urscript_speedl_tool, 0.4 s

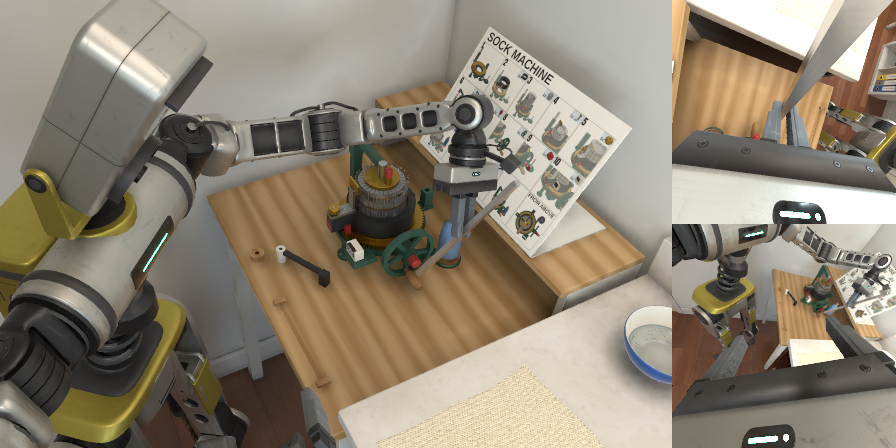R -73 592 307, -13 48 87, 78 -49 39, 110. L 222 794 808, -4 88 -48, -85 -29 -45, 9. Base. Camera 1061, 0 69 72, 100 0 0

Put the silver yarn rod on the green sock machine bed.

speedl(in_tool([0.000, 0.000, 0.000, 0.00, 0.00, 0.00]), a=5) # right
rq_move(0) # right
speedl(in_tool([-0.120, -0.145, -0.161, 0.02, 0.57, -0.03]), a=5) # left
rq_move(255) # left
set_base([0.000, 0.000, 0.000])
